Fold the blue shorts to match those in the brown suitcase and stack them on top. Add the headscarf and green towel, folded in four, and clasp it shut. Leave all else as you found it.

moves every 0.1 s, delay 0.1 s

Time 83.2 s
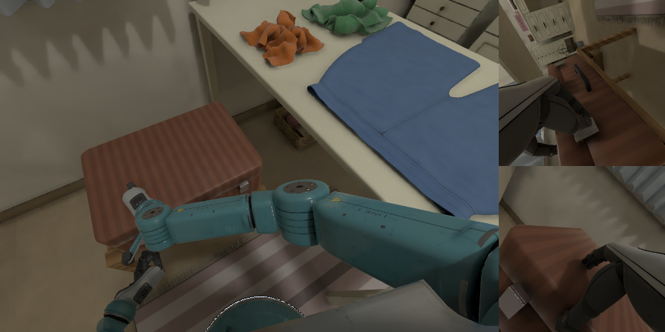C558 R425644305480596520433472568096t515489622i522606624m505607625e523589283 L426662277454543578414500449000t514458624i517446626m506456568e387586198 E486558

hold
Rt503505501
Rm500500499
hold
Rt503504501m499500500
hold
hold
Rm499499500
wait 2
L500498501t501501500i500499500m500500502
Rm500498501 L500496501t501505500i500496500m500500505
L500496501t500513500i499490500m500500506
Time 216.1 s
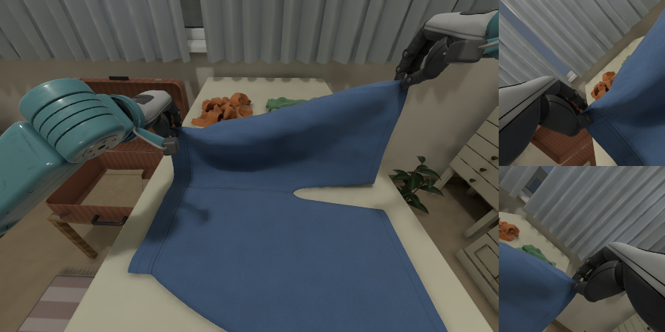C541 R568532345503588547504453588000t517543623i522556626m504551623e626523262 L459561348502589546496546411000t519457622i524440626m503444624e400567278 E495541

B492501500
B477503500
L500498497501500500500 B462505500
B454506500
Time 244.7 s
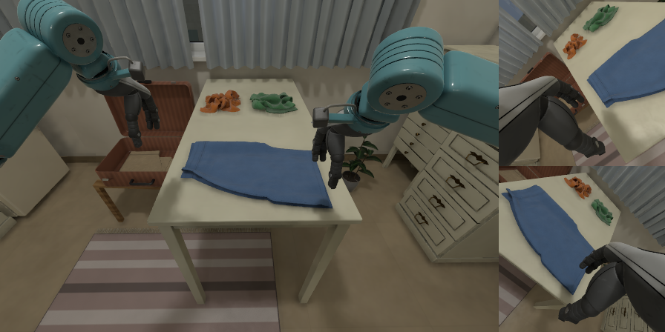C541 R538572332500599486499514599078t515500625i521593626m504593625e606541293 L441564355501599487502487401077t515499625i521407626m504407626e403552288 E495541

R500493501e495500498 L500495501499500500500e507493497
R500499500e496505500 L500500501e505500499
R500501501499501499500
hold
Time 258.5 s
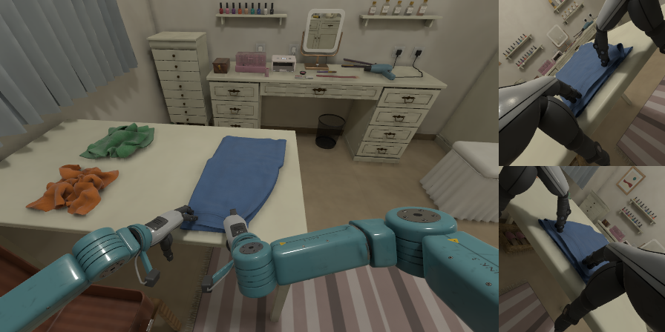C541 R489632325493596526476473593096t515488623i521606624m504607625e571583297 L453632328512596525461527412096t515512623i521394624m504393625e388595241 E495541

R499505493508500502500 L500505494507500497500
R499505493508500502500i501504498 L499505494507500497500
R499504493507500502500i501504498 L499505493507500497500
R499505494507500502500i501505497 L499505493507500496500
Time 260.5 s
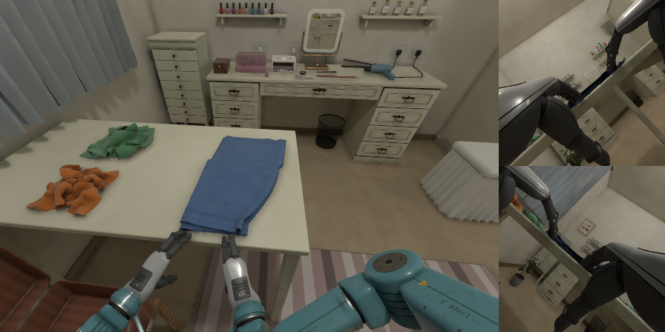C541 R487639315482570569483428568096t515488623i521606624m504607625e565598285 L453639318530569566472572436096t515512623i521395624m504394626e404607207 E495541

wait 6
R500498500 L500499500
R500490500496500498500 L500491501496499502500
R500482500492500497500 L500482501492499504500
R500478500491500497500 L500478500491500504500
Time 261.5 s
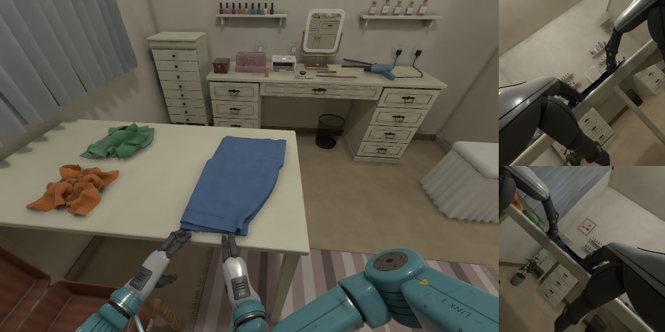C541 R487638315483571568482430569096t515488623i521606624m504607625e566597286 L453638318528571564472570435096t515512623i521395624m504394626e402607208 E495541

R501478501491500497500 L499478500491500504500e470482520
R501480503490500497500 L500480502490500504500
R501482505488500497500 L500482505489500505500
R501486507487500497500 L500486508488500505500
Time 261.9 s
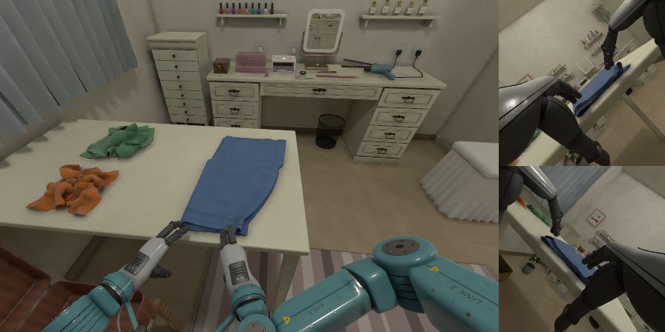C541 R487628315486582555479443580096t515488623i521606624m504607625e569592291 L453628318523582552468557424096t515512623i521395624m504394626e388598220 E495541

R501489510487500497500 L501490510487500505500
R501491511487500496500 L501492511487500506500
R501491511486500496500 L501491511487500506500
R501491511486501497500e500486510 L501491511487500506500
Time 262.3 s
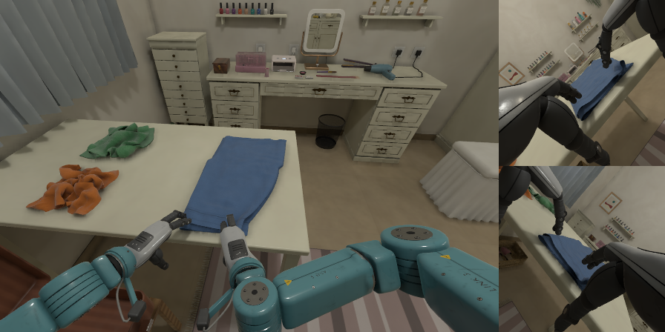C541 R488624318491592537476462589096t515488623i521606624m504607625e570587294 L453624322515592535464538415096t515512623i521395624m504394626e384593235 E495541

R501491511486500497500 L501491511487500505500
R500492511486500496500 L501491511487500505500
R501492511486500496500 L501491511486500506500
R501491511486500497500 L501491512486500506500
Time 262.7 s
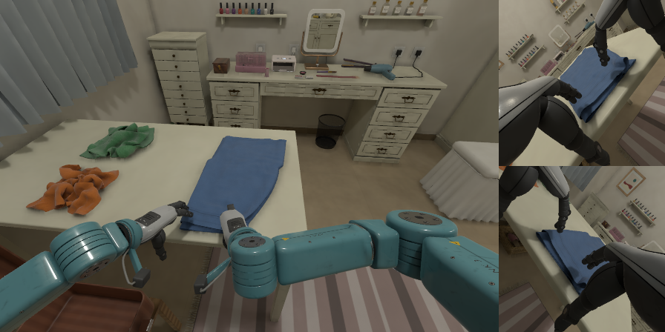C541 R488620322496598517475482595096t515488623i521606624m504607625e570581298 L453621326507598517462518409096t515512623i521395624m504394626e387590250 E495541

R501493512487500497500 L502492511487500505500
R501497512489500497500 L502496511490500504500
R501501512492500498500 L501502512492500504500
R501508511496500499500 L501509512
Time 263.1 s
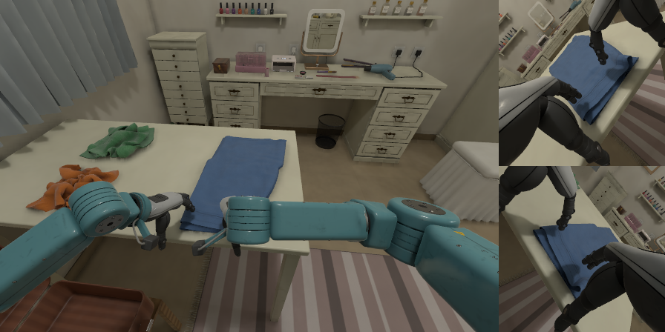C541 R489618326501600499475501597096t515488623i521606624m504607625e568578300 L453618330500600499461499408096t515512623i521395624m504394626e392588261 E495541

R501515511 L501515511
R500520506500500500500 L500520506
R500520502e501505497 L500520502
R500513500 L501513500
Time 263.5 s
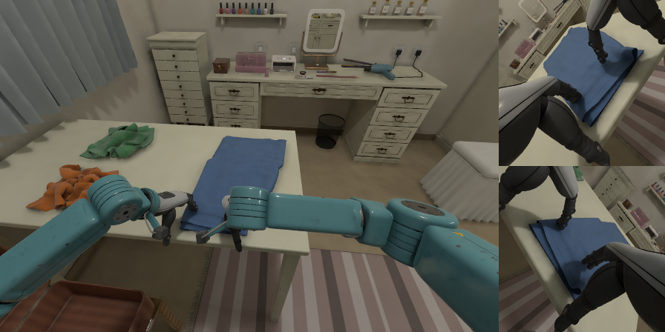C541 R489624330501600497475504597096t515488623i521606624m504607625e568580299 L453624333498600497461496408096t515512623i521395624m504394626e394590262 E495541

hold
hold
Lm501500500
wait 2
R500501500 L499501500
R500502500 L499502500
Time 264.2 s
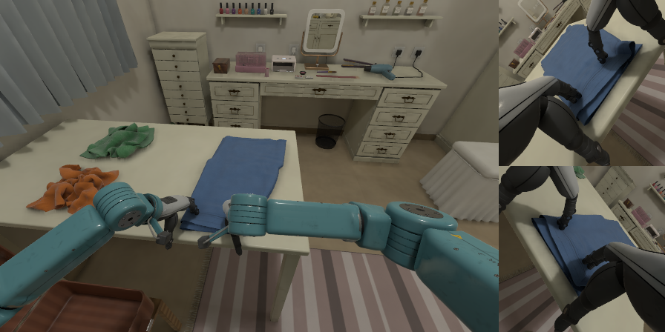C541 R489627330501600497475503597096t515488623i521606624m504607625e569580299 L454627333499600497461497408096t515512623i521395624m504394625e395591261 E495541

R500503500 L500502500
L500502500
R500502500 L500503500
R500503500
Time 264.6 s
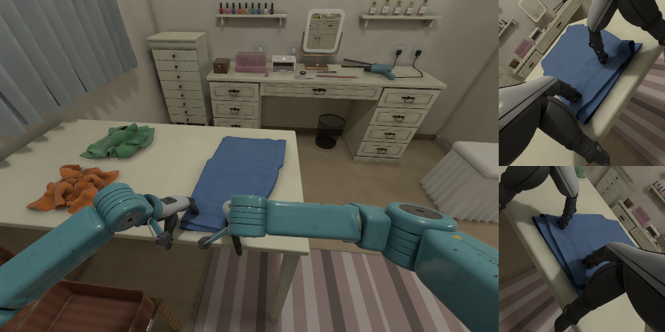C541 R489628330501600497475503597096t515488623i521606624m504607625e569581299 L453628333499600497461497408096t515512623i521395624m504394625e395591261 E495541

hold
hold
R500502497m500500501 L500502497i501499500
R500502493 L499502493
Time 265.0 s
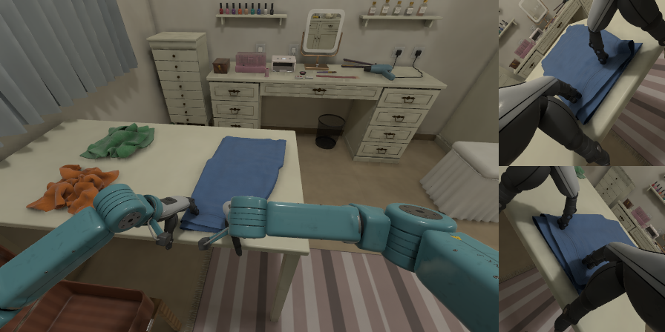C541 R489628330501600498475502597096t515488623i521606624m504607625e569581299 L453628333499600498461498408096t515512623i521395624m504394625e395591260 E495541

R500502491 L499502491
R499503490m501497500 L499502490i500501500
R499503490 L499502490m500503500
R499502489i500498501m501496501 L499503490
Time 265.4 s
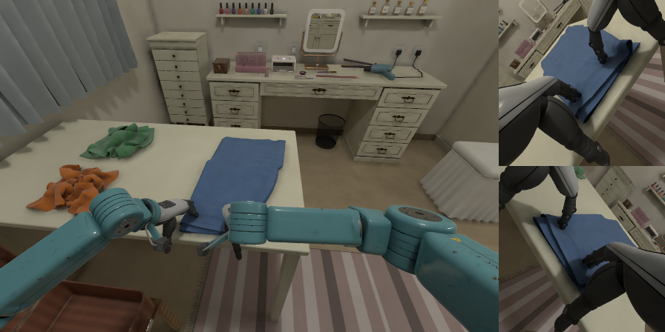C541 R489628327501600498475502597096t515488623i521607624m504609625e569582298 L453628330499600498461498408096t515512623i521393624m504391625e393591258 E495541

R499502489m501495501 L499503490i500501500m500504500
R499503490 L499502490i500502500m500504501
R499503490m501495501 L499502490i500503501
R499503489m501495501 L499502490i500505501
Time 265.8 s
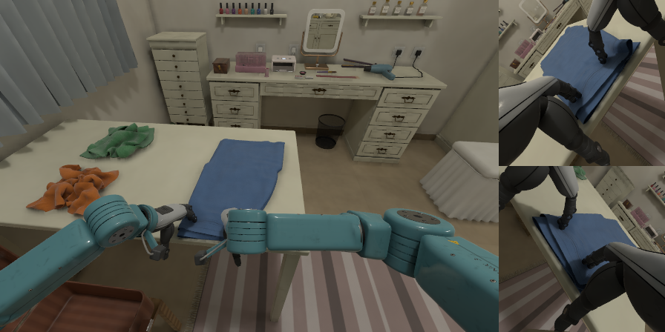C541 R489628323501600498475502597096t515488623i521605624m504608625e568583297 L453628326499600498461498408096t515512623i521394623m504393624e391591255 E495541

R499503489 L499503490i500506502m500504501
R499502489 L499503490i500507502
R499503489m501494501 L499503490i500507502m500504501
R499503489 L498503490i499508502
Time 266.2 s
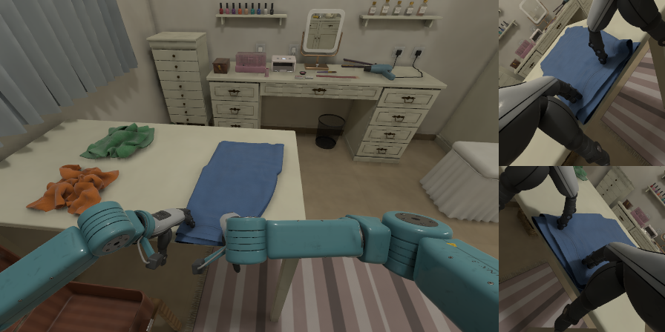C541 R488628320501600498475502597096t515488623i521605624m504607625e568584297 L453628323499600498461498408096t515512623i521398625m504394625e390591253 E495541

R499503490m501495502 L498503490i499508502m501502501
R499503490m500495502 L499503490
R499503489i500501500 L499503490i500507501m501501501
R499503489 L498503490i500507501
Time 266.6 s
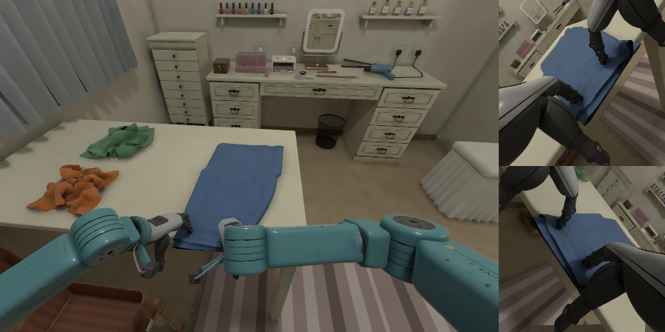C541 R488628316501600499475501597096t515488623i521605624m504607626e567586296 L452628319499600499461498408096t515512623i520402626m504395625e388591250 E495541

R500503492 L498503492
Li500505501m500500501
Rm501494501 L500503498
Ri499500500
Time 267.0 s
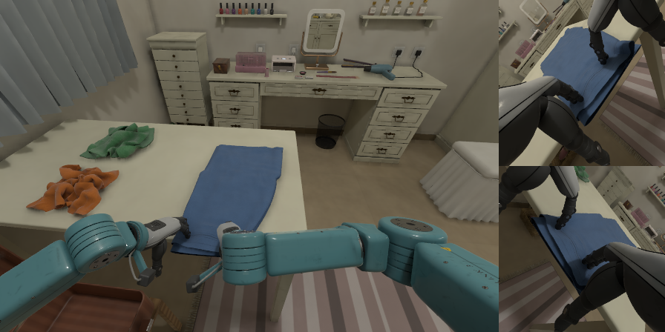C541 R488628313501600499475502597096t515488623i521606624m504607626e567586296 L452628317499600499461498408096t515512623i521405626m504395626e387591249 E495541

Li500505501
Rm500494500 Lm500499499
Ri500499500
hold
hold
Li500504501m500499500
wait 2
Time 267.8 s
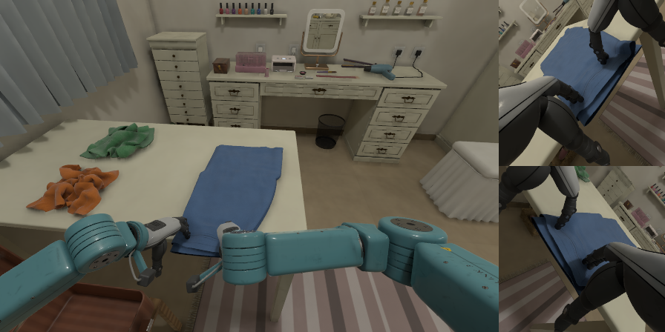C541 R488628313501600498475502597096t515488623i521606624m504606625e567586296 L452628317499600498461498408096t515512623i520405627m504394625e387591249 E495541

R501496498m500496501 L500497497499501500500i501503500m500498500
R501488496500500500500 L500490496500502499500i501502500
R501490497505500502500 L500492497504501498500
R500499498510500503500m500503500 L499499498509500496500i500492499m500501500
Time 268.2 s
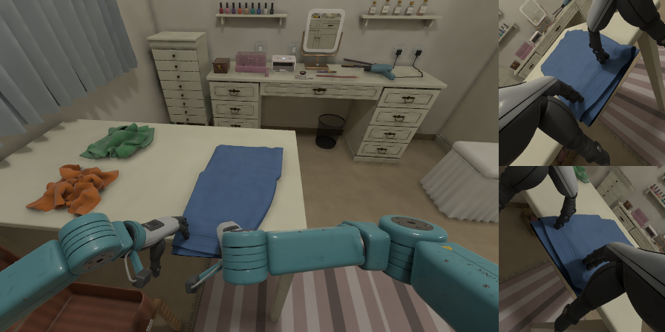C541 R488625312500600501475499597096t515488623i521606624m504602626e567586296 L452625316501600501460501409096t515512623i521407627m504393625e386590248 E495541

R500506499513500503500 L500505498512500494500i500488498m500501500
R500507499513500503500m500504499 L500507499513500494500i500489497
R500507499513500503500e503505496 L500507499513500494500
R500507499514500504500e502505496 L500507499513500495500i500497499
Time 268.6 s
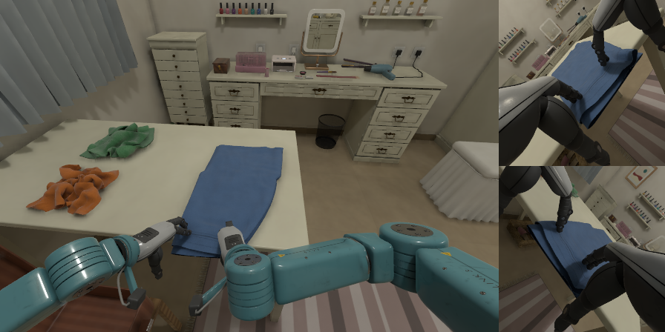C541 R488628313495598520475479595096t515488623i521606624m504606625e569588294 L452628316509598519461521411096t515512623i521398625m504393625e383591237 E495541

R499507499514500504500 L500507499513500494500
R500508498513500504500 L500508499513500494500
R500508499513500503500 L500508499513500495500
R500508499514500503500 L500508499513500495500
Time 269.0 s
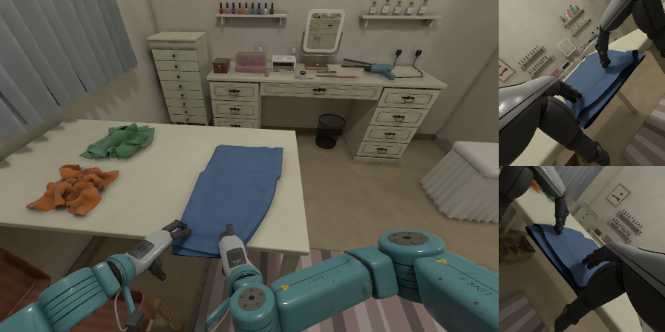C541 R488630313490592537477462589096t515488623i521606624m504606625e569591292 L453630316516592535463539416096t515512623i521395624m504393625e383593229 E495541

R500508499514500504500 L500508499513500494500
R500508499513500504500e497506494 L500508499513500494500
R500508499513500503500e495506495 L500508499513499494500
R500508500514500503500e495507494 L500509499513499494500
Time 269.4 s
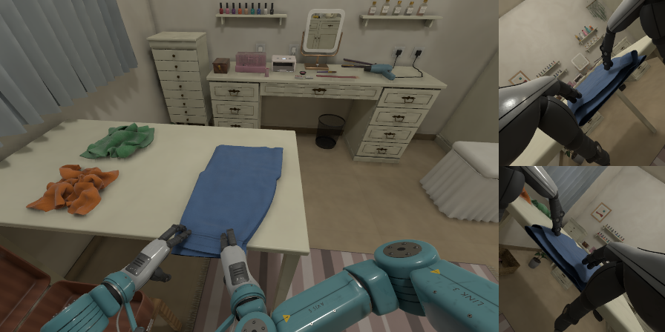C541 R487633313486582555480443580096t515488623i521606624m504606625e569594289 L453633316524582552467557425096t515512623i521394624m504393625e388598217 E495541

R500508500514500503500 L500509499513500495500
R500508499513500503500 L501508500512500495500
R500506499508500503500 L501506500508500496500
R500502500503500501500
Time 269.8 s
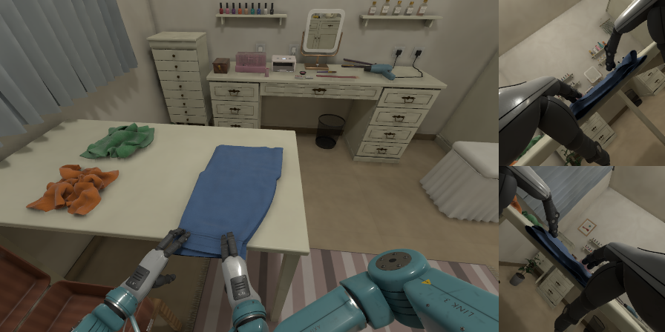C541 R487636313482569570483428567096t515488623i521606624m504606625e566598286 L453636317530569566472572436096t515512623i521394624m504393625e401606207 E495541

L500500500
hold
hold
R499499502501500501500t500502501i500498501m500497500 L500498502501499500500t500498501i500502501m500503500
R499497503502500501500t500504501i500495501m500496500 L501496503502499500500t500495502
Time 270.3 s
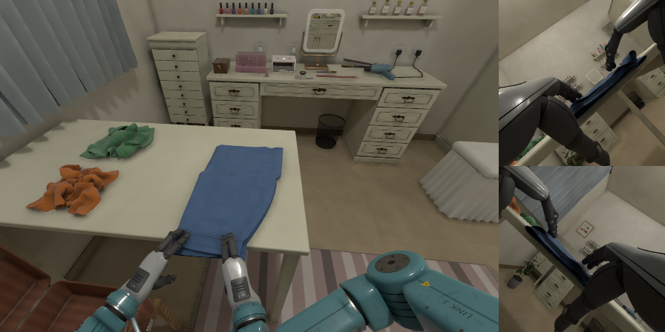C541 R487636314482568571483427566096t515488623i521605624m504606625e566598285 L453636317530568567473573437096t515512623i521394624m504394625e403607206 E495541

R499497503t500505502i500494502m500498501 L501496503i500504501m500505500
R499498502t500512503i500490502m500497501 L501497502t500489502i500504501m500501500
R499499502t500503500i500497500m500495500 L501498502t500497500m500502500
R499499502t500510502i500494501m500495500 Lt500496500i500505500m500505500
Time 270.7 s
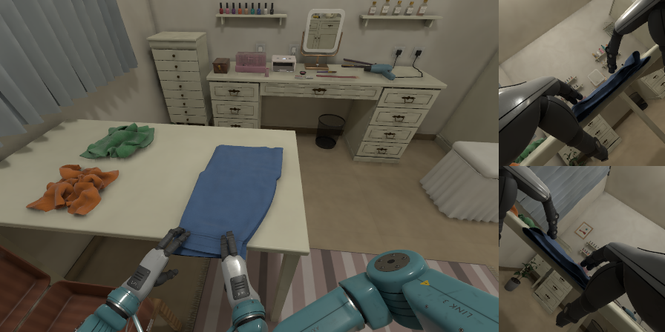C541 R486635315481567572483426565088t515497625i521597626m504602626e566598285 L454634318529567568473574438090t515504625i521399626m504398625e404607206 E495541

R500498502t500496499i500502499m500499500 L500499501
R500498502t500500499i500497500m500496500 L501498502t500497500i500504500m500505500
Rt500498498i500499499m500495500 L501498502t500497500i500504500m500505500
R499499501t500503499i500497500 L501499501t500496500i500502500m500502500
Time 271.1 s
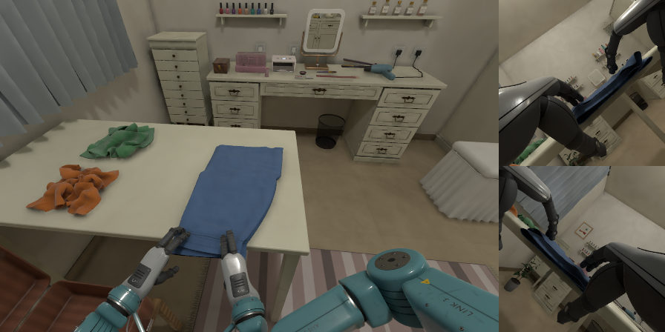C541 R486634316481567572483426565083t515498625i521595626m504598625e566597286 L454634319529567568473574438083t516501625i521404626m504403625e404607207 E495541

R499499502i500497500m500495500 L501499501t500484501i500511501m500506500
R499499502t500505500i500496500m500495500 L501498501t500498500i500502500m500504500
R500499502t500505500m500495500 L501498502t500499499i500502499m500505500
R500498501i500497500m500495500 Lt499502499i500500499m500505500
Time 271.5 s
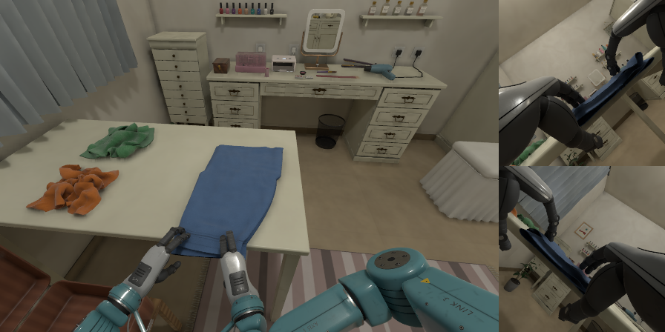C541 R486633316481567572483426565073t515503624i521590626m504590625e566597286 L454633319530567568473574438070t515494625i521410626m504409625e404607208 E495541

R499498501t500504500i500496500m500495500 L500499501i500503499m500505500
R499499502t500504500m500495500 L500498501t500496500i500505500m500505500
R499499502t500504500i501496500m500495500 L501498502t500496500i500506500m500505500
R500499502t500504500i501496500m500495500 L501499502t500496500i500506500m500505500
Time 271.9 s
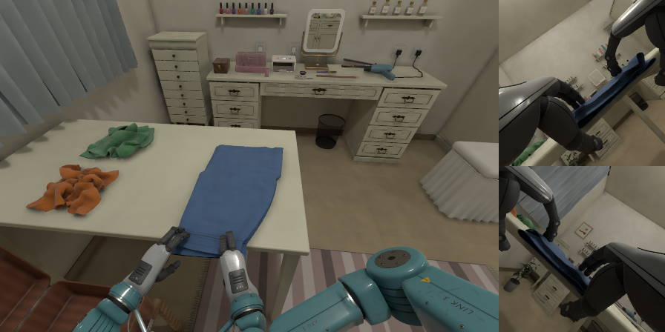C541 R486633317481567572483426565063t515507624i521586626m504584625e566597287 L454632320530567568473574438062t515492625i521415625m504415625e404607208 E495541

R500498502t500504500i500496500m500495500 L501499502t500496500i500505500m500505500
Rt500504500i500496500m500495500 L501498502t500496500i500505500m500505500
R499499501t500504500i500495500m500496500 Lt500496500i500505500m500505500
R499499502t500504500i500495500m500495500 L500498501t500496500i500505500m500505500
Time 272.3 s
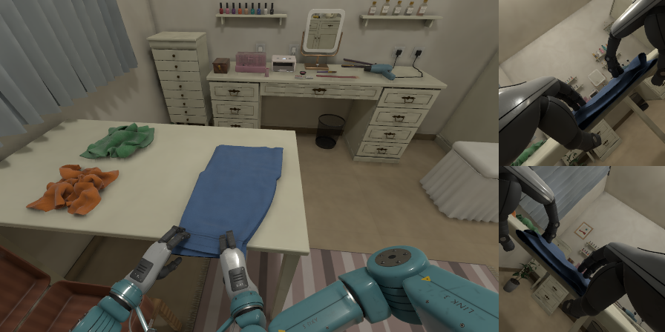C541 R486632318481567572483426565053t515511624i521581626m505579626e566597287 L455632321529567568473574438051t515488625i521421625m505421625e403608209 E495541

R499498502t500504500i500495500 L501498501t500496500i500504500m500504500
Rt500504500i500495500m500495500 L501499501t500496500i500505500m500505500
R500499501t500504500i500494500m500496500 L501499501t500496500i500504500
R500498502t500507500i500494500m500495500e498497503 L501499502t500496500i500504500m500505500
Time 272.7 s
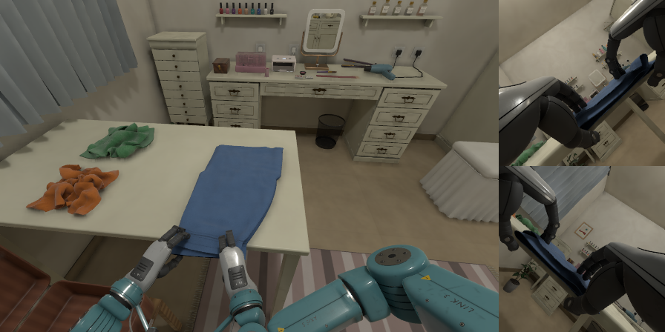C541 R485632318481567572483426565043t515516624i521575626m505573626e566596287 L455631321530567568473574438041t515483625i521427625m505427625e403608210 E495541

R499498502t500504500i500494500m500496500 L501499502t500495500i500504500m500504500
R499499502t500506500i500494500m500495500 L500499502t500495500i500504500m500505500
R499499501 L500498501t500495500i500504500m500504500
R500499502t500505500i500495500m500495500 L501498501t500495500i500504500m499505500
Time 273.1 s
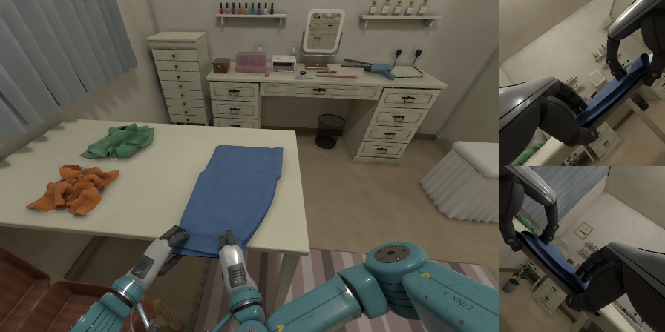C541 R485631319481567572483426565031t515522625i521568626m505568626e565595288 L455631322529567568473574438031t515478625i521432625m505432625e403608210 E495541

R499499502t500505500 L501498502t500495500i500504500
R500499502t500505500i500495500m500495500 Lt500495500i500504500m500505500
R500498501t500505500 L501499501t500495500i500504500m500504500
R500498501t500505500i500494500m499494500 L501499501t500495500i500504500m500505500
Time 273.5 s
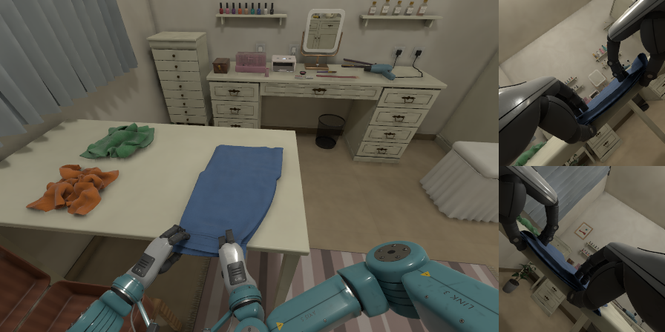C541 R485630320481567572483426565021t515527625i521563626m505563626e566595288 L456630322530567568473574438021t515473625i521436625m504437626e403608211 E495541

R499498502t500505500 L501498502t500495500i500504500m500504500
Rt500505500 Lt500495500i500504500
Rt500503499i500496499m500498499 Lt500492498i500505499m500503499
Rt501517494i499487495m501493497 Lt502478492i499514495m500508496
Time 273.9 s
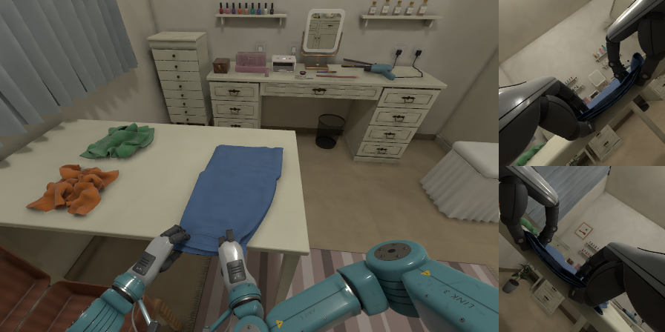C541 R485630320481567572483426565011t515532625i521558626m504559626e565595289 L456629323530567568473574438010t515467624i521441625m504441626e403608212 E495541

Rt503529488i499479491m501489495 Lt504467484i499521490m501513494
Rt504535482i498475488m501487494 Lt504467483i499522489m501513494
R500501500
Ri493479489m500488494
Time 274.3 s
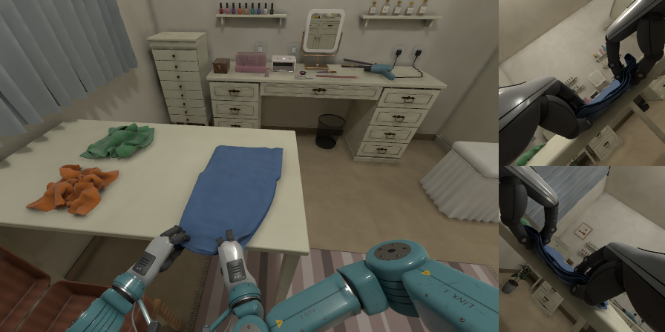C541 R485629321481567572484426565002t517538623i525554625m505555624e565595289 L456629323530567568473574439001t516460622i521443625m505444624e403608212 E495541

Rt504533483i496476488 Lt504469483i499524489m500513494
Ri497475487m501487494
Ri498474487 Lt504468483i499525488
Rt505533482 Lm501513494
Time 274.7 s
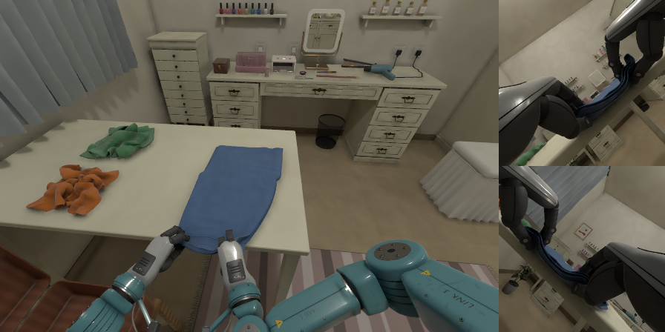C541 R484629321481567572484425565001t515539623i521555625m505555624e565595289 L456629323530567568473574439001t516460623i521443625m503445624e403608212 E495541

Lt504467482i498525488m502513494
Rt505534482i498473486m499487494 Lt504467482m502513494
hold
Li497526487m501513493
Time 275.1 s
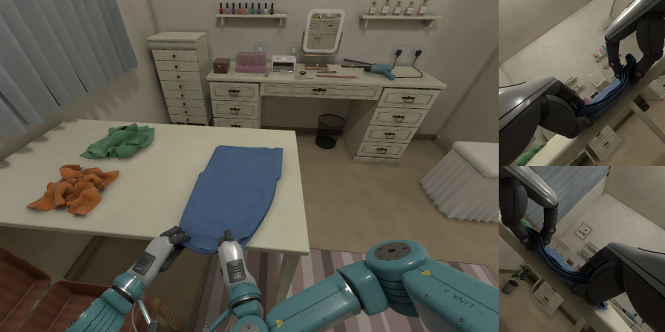C541 R484629321481567572484425565001t515538623i521555625m506554625e565595289 L456629323530567568473574439000t517460623i522443625m504446625e403608212 E495541

R501497500498500500500m499487493 L500496501498500500500
R501489499495500500500 L500487501496500500500
R500483498493500500500i497473486m500486493 L500480500494500501500m500514493
R500480497492500501500e503490508 L500479499492500501500
